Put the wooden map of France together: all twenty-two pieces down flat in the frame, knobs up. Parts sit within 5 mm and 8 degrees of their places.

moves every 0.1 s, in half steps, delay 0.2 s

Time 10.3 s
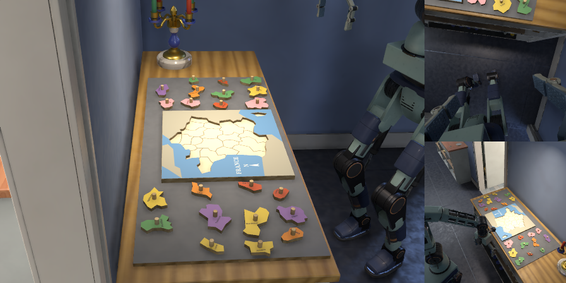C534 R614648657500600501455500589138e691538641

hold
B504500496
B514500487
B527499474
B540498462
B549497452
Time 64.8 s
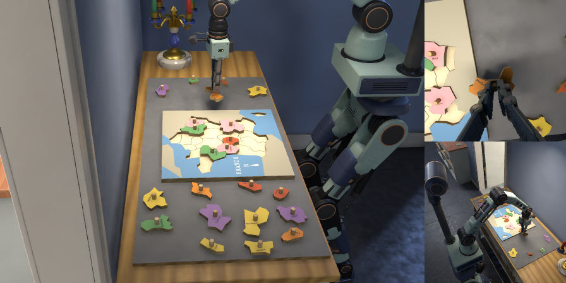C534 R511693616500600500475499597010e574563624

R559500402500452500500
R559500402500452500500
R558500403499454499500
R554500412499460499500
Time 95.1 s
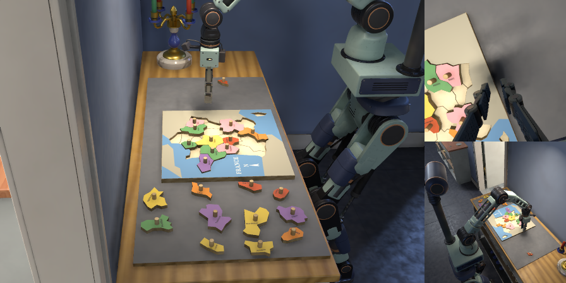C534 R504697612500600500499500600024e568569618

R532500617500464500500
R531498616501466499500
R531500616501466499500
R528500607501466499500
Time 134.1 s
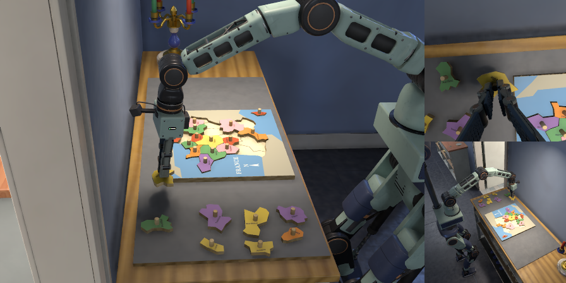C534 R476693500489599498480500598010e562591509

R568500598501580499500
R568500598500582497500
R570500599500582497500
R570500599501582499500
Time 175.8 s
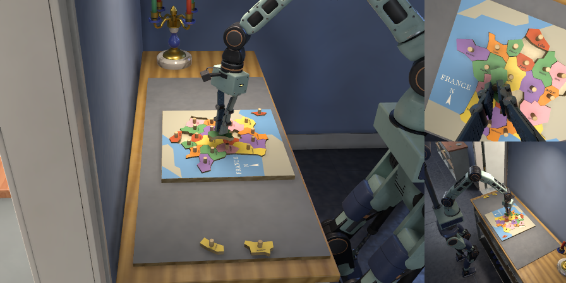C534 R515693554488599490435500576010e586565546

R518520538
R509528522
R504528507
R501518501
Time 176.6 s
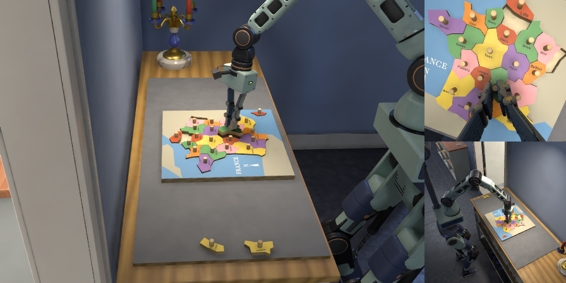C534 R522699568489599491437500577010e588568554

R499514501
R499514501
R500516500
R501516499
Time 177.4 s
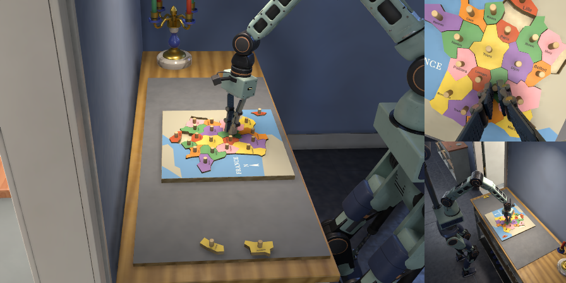C534 R522704568489599491437500577010e586570556

R500500500500500500514
hold
hold
hold
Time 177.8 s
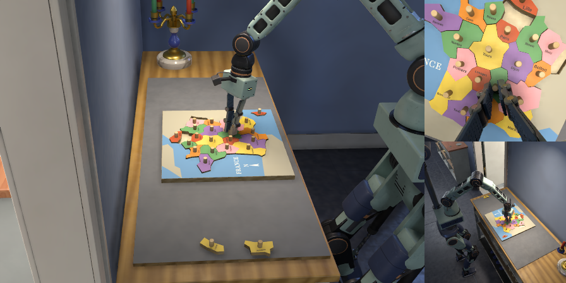C534 R522704568489599491437500577018e586570556

R500496500
R500480500
R499466499
R500470489500504500500
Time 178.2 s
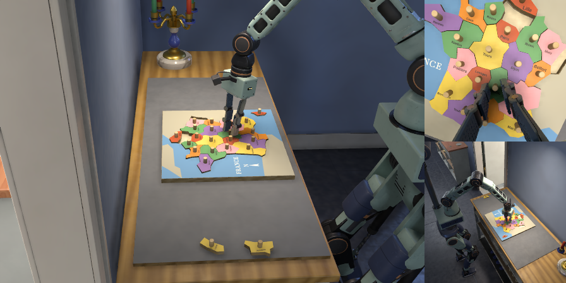C534 R522703568489599491437500577024e586570556

R502480476500510500500
R506488451501518499500
R507492425501526499500
R508496400502536496500
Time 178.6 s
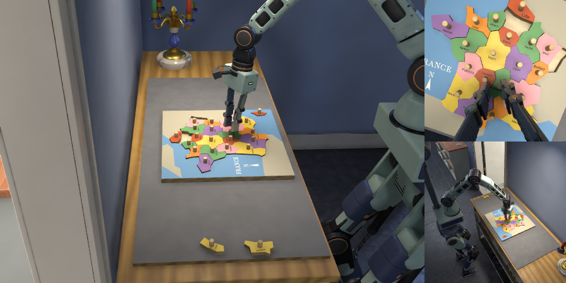C534 R523698564488599492441500581024e589566552

R512498383502542496500
R512500380502544496500
R513500379502546496500
R513500376500546494500
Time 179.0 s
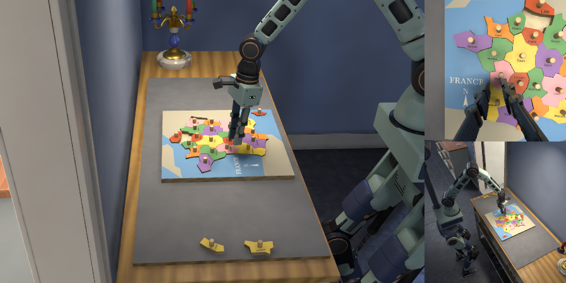C534 R525697541488599496465500594024e587560536

R512498377500544494500
R512500377500544494500
R513500376499544496500
R514500373499546496500
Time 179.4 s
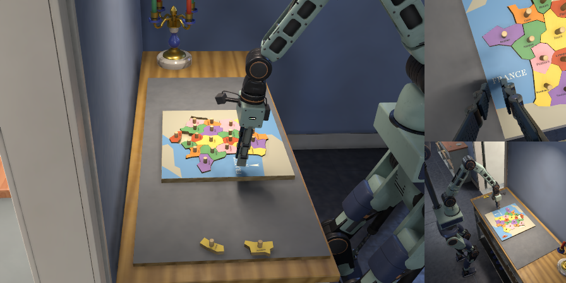C534 R528697515492600500499500600024e587558514

R513500376499546496500
R512500377499544496500
R513500376497546497500
R513500376496546496500
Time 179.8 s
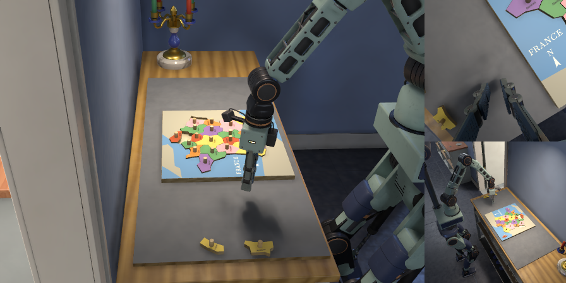C534 R531697488495600502533499595024e590560495

R513500379496544496500
R511500391497540497500
R511502408496532498500
R507508431496524498500
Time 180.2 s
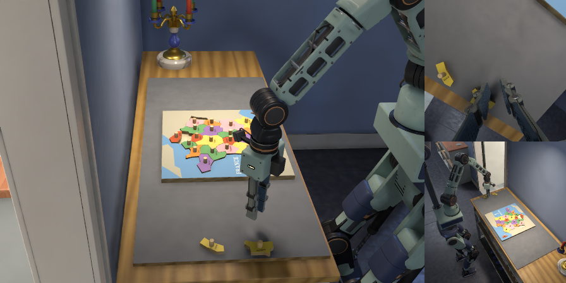C534 R534697461499600502562499578024e593564479

R505516455499518499500
R502518476
R500518489499504501500
R500512500
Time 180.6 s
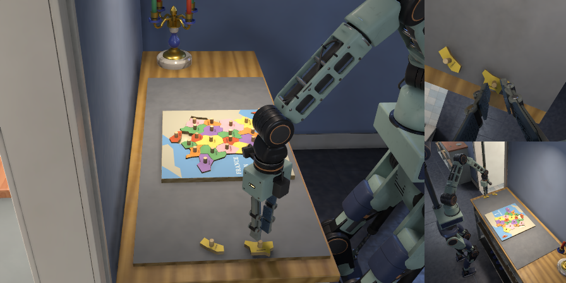C534 R535699448501600501575499567024e595569470

hold
hold
hold
R500512500
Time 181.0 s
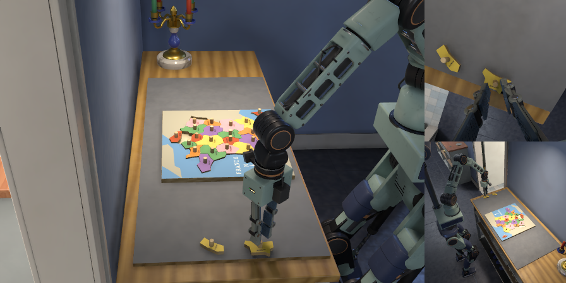C534 R535701447500600500575500566024e594570469

R500526500
R500528500
R500522500500500500476
hold
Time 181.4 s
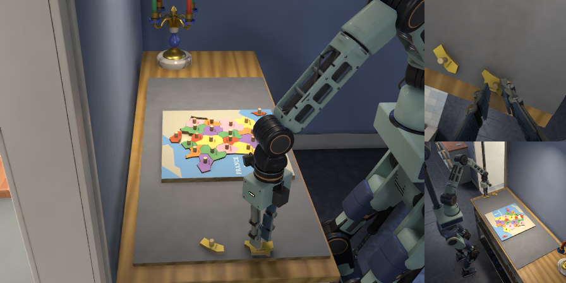C534 R535705447500600500575500566024e593572468

hold
R500500500
hold
hold
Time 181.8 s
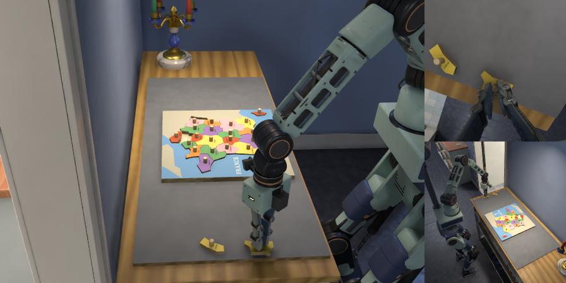C534 R535707447500600500575500566011e592573467

R500496500
R500476500
R499456501500498500500
R497450508500496500500
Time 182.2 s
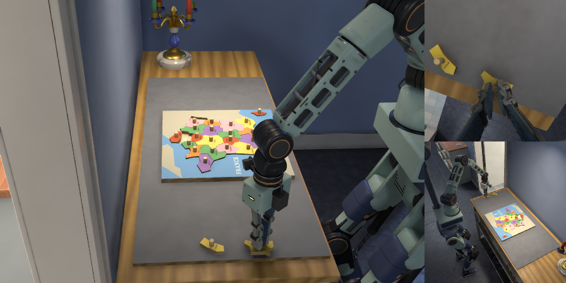C534 R535706447500600500575500566010e592573468

R491454519500492500500
R483464543500486500500
R473478565500478500500
R463490586500470500500e474492543
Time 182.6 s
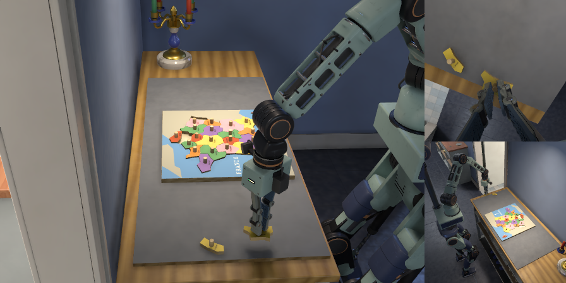C534 R533696450500600500572500569010e595567471

R456498600500464497500
R455500607501462499500
R456500606500462500500
R456500606501462501500
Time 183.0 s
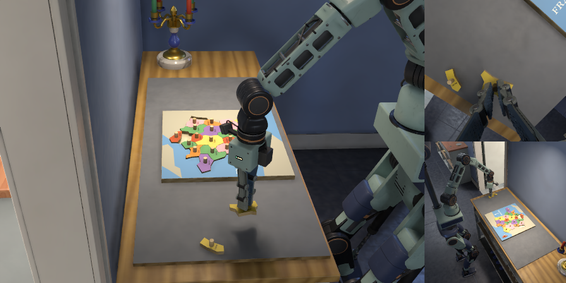C534 R525694470501600500554500584010e590565481

R455500607501462501500
R456500603500464500500
R455500604500464500500
R453500606501462501500
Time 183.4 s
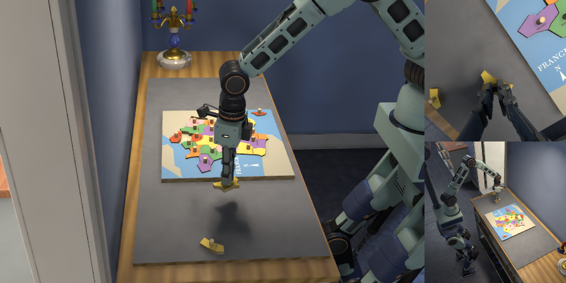C534 R515694493500600500527500596010e582566495

R455500604501462501500
R458500604500462500500
R456500603500462500500
R455502604501462501500
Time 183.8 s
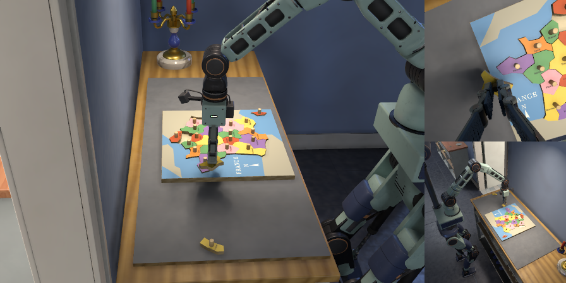C534 R506693516500600500499500600010e575569509

R456502603501462501500
R456500603500462500500
R456500603500464500500
R461500593500468503500
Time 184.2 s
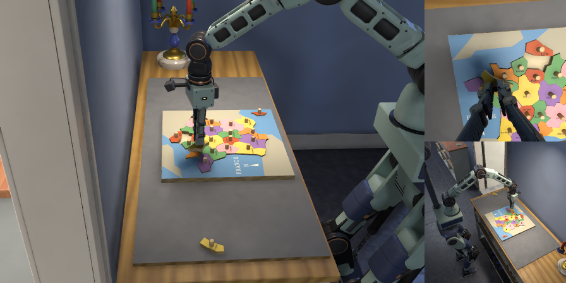C534 R496694540500600500470500595010e570577523

R467502579500472503500
R476510557501478501500
R481522539503484500500
R491528519
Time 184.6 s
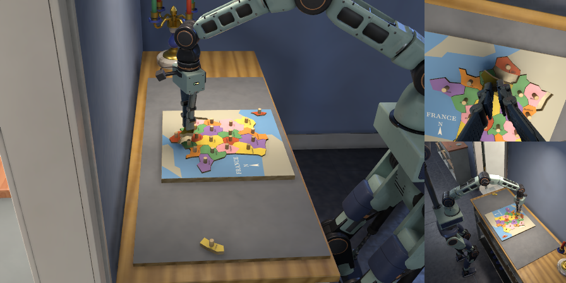C534 R488694559500600499449500586010e565587536

R497526506
R499514501
hold
hold
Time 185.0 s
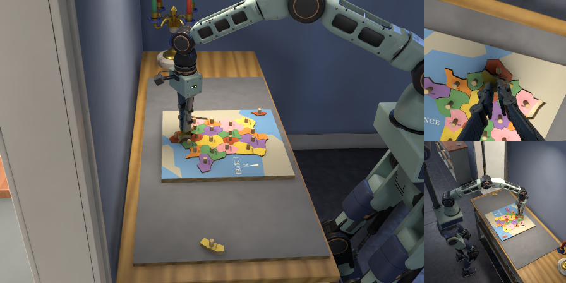C534 R486699563500600500445500583010e563594539

hold
R499506499
R499514499499498499500
R500518500
R500516500
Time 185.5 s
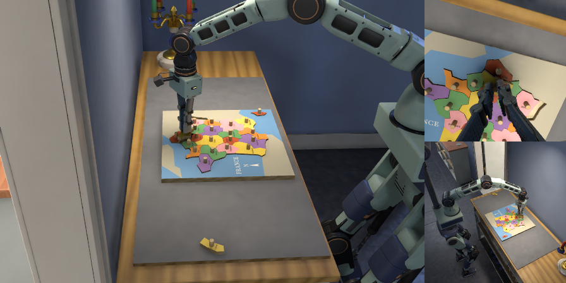C534 R486700563500600500445500583010e563594539

R501516499
R501516499
R500510500
hold
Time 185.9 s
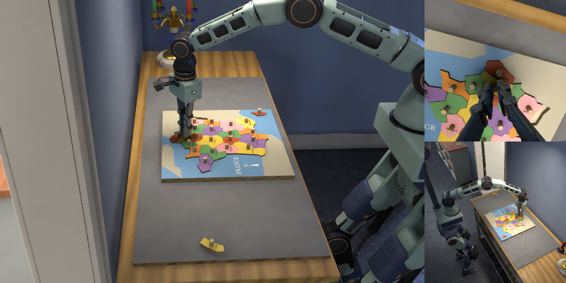C534 R486704563500600500444500583010e562597540

hold
R500502500500500500513
hold
hold
hold
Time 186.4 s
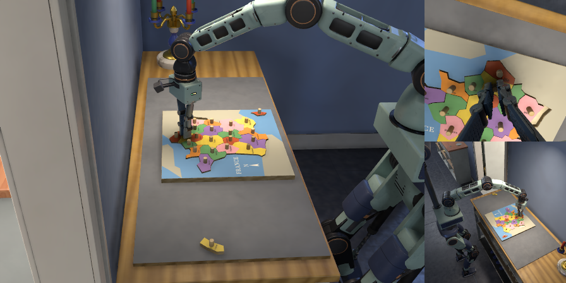C534 R486705563500600500444500583011e562597540

hold
hold
R500488500
R500468500
R500462494500502500500
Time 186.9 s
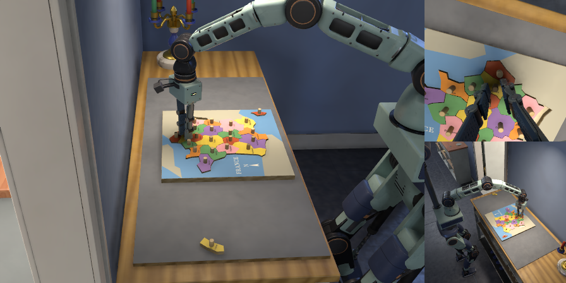C534 R486705563500600500444500583024e562598540

R502474485
R506486465500504500500
R511490441500508500500
R515492416500512500500
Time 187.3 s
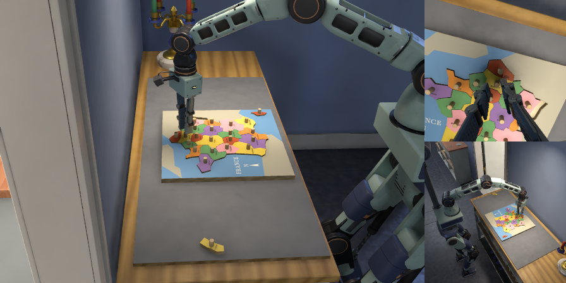C534 R486699561500600500445500583024e563593539

R518498399500514500500
R520500386500514500500
R520500383500514500500
R520498383499514499500
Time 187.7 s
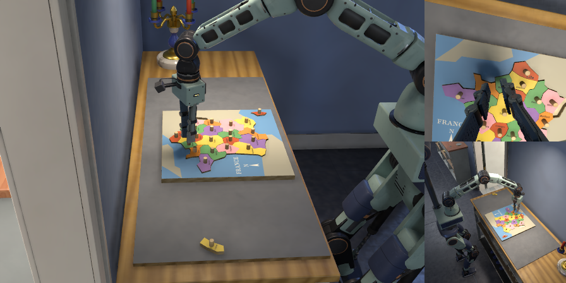C534 R489697544500600500452500588024e565585529

R520500383499514499500
R522500382500514500500
R522500382500514500500e513488428
R520498383499516499500
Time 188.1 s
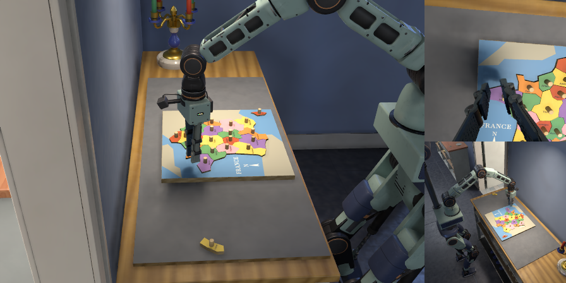C534 R494697518500600500461500592024e567580516

R519500385499514499500
R519500385500514500500
R520500381500514500500
R522500382500514500500
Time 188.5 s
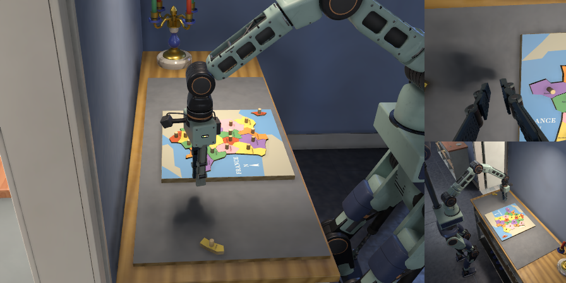C534 R498697493500600500472500596024e570578501

R520500386499514501500
R518500393497514500500
R516500406499512499500
R514504421500508500500
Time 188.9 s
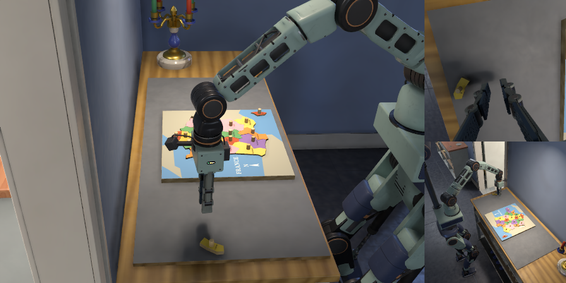C534 R503697467500600500483500599024e574580487

R509510445499506501500
R507514466
R502518487499502499500
R500514494
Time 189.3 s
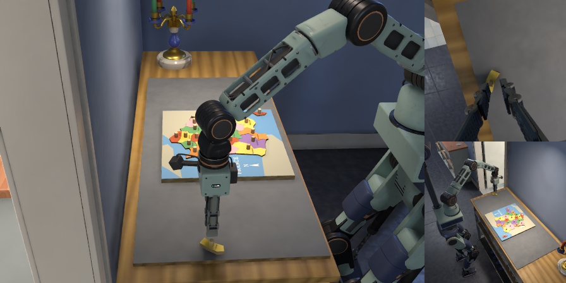C534 R506698449500600500490500600024e576583478

R500508500
hold
hold
hold
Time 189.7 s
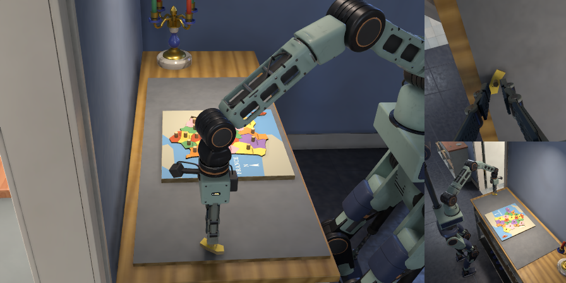C534 R506701448501600500491500600024e575585477

R499512499
R500524500
R500526500
R500522500500500500476
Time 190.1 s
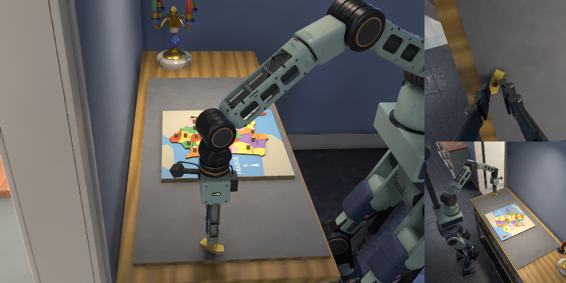C534 R506702448500600500491500600024e574586477

R500512500
hold
hold
hold
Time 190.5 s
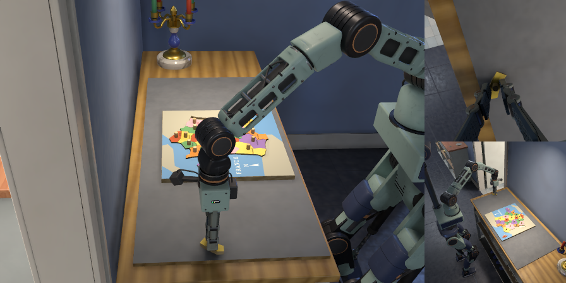C534 R506706448501600500491500600016e573589476

hold
R500496500
R500476500
R499456501
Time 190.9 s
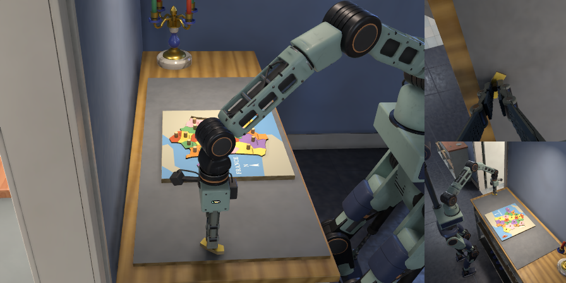C534 R506706448501600500491500600010e573588476

R498448510
R498454524500498500500
R497464549500496500500
R496478575500496500500
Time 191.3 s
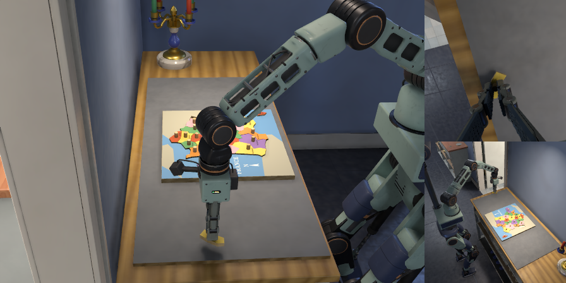C534 R506699448500600500491500600010e575584478

R492490597500494500500
R491496614501492499500
R492500621501492499500
R491500623501492499500
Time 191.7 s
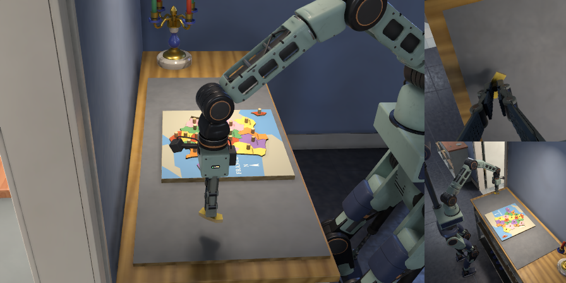C534 R505693464500600499487501599010e576577486

R491500620500492500500
R491500620500492500500
R492500619501494501500
R492500619503494500500
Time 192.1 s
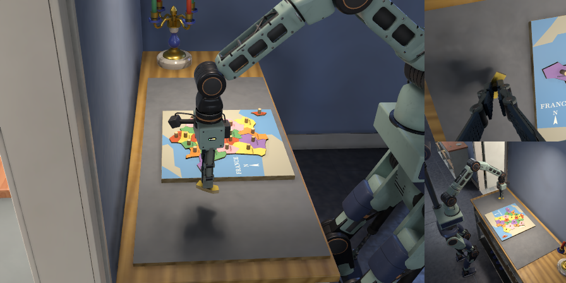C534 R503693490500600499481501598010e574573500

R492500619501492499500
R491500620500492500500
R491500620500492500500
R491500620501492501500e492514553
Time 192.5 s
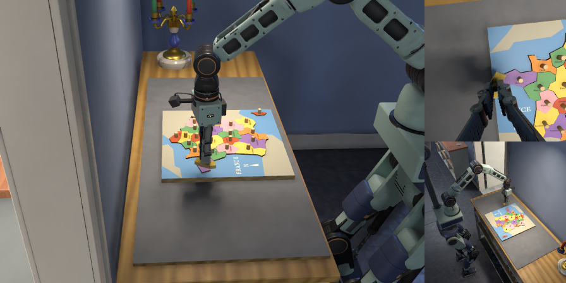C534 R501693516500600500476500597010e572573513

R492500621501492501500
R492500621501492501500
R491500620500492500500
R491502620501492499500
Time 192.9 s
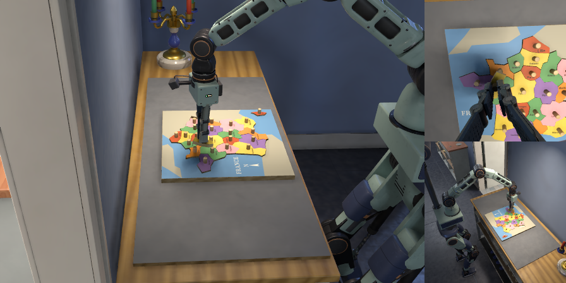C534 R500693543500600500470500595010e571575526

R491502623503494500500
R493500616501494501500
R493500604501492501500
R492502589501494501500
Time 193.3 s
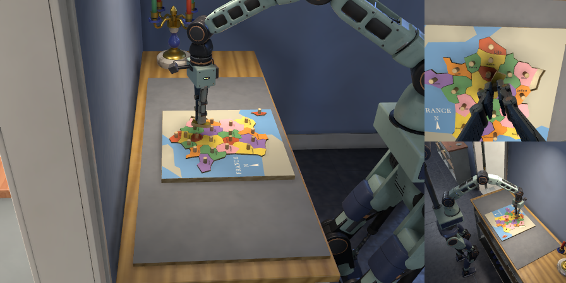C534 R498693570501600500465500593010e569583540

R495512565500496500500
R498520545
R498528524501498501500
R497528508
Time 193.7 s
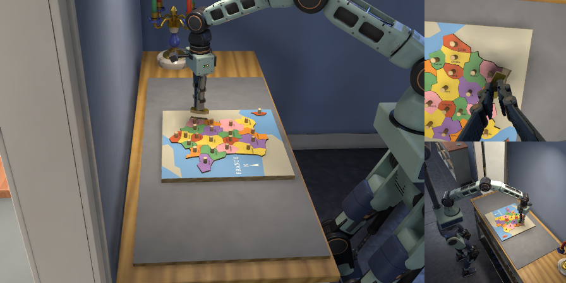C534 R496694589500600499460501592010e568592551

R500518500
hold
hold
hold
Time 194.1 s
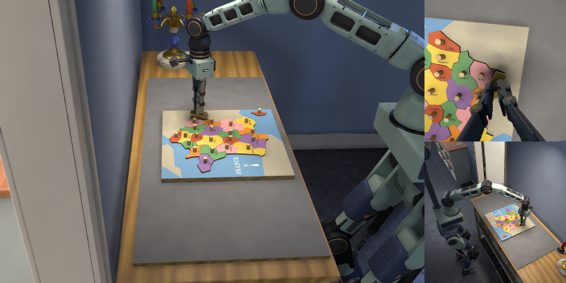C534 R496700592500600500460500591010e567596553

R500504500
R500510500
R500514500
R500516500
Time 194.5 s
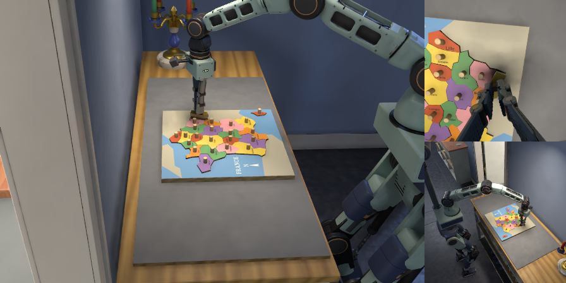C534 R496700592500600500460500591010e567596553

R500516500
R500516500
R500510500
hold
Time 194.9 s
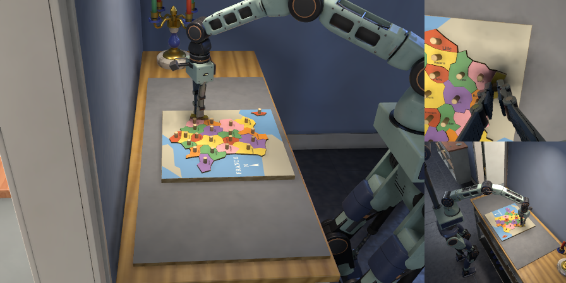C534 R496703592500600500460500591010e567598554

hold
R500500500500500500514
hold
hold
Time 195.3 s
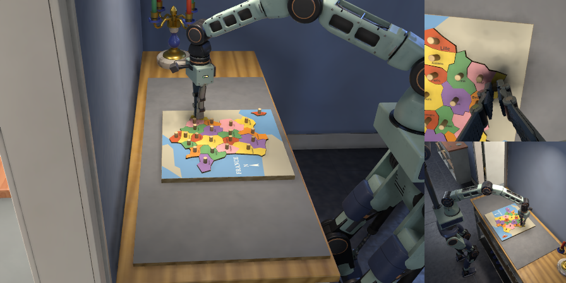C534 R496705592500600500460500591010e566599554

hold
R500496500
R500480500
R501458501
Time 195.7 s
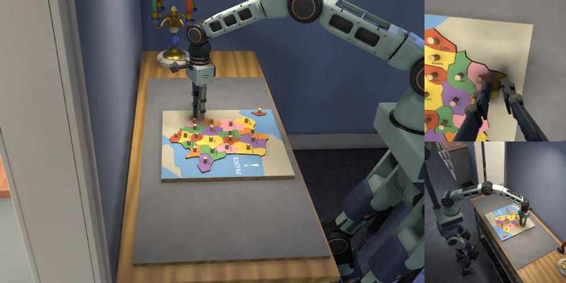C534 R496704592500600500460500591024e566599554

R513438502
R527428502
R545426505
R559432505
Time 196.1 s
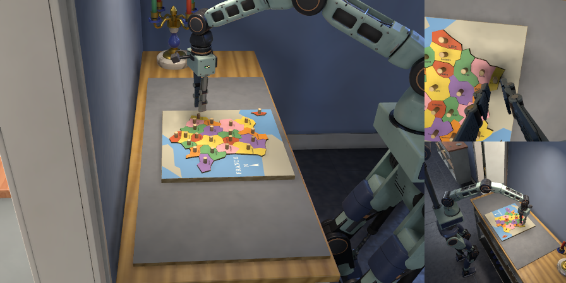C534 R498694592500600500460500591024e569593553

R571438506
R578444507
R575454507499502499500
R568462506
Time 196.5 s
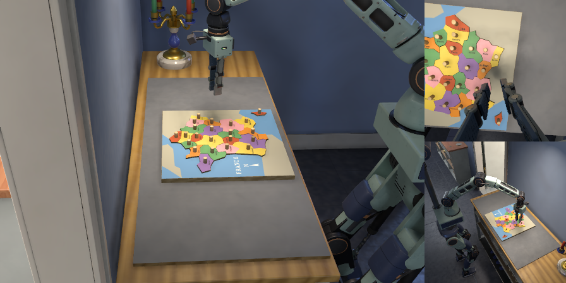C534 R512680593499600500459499591024e579576551

R552476503
R535486503
R515494502
hold
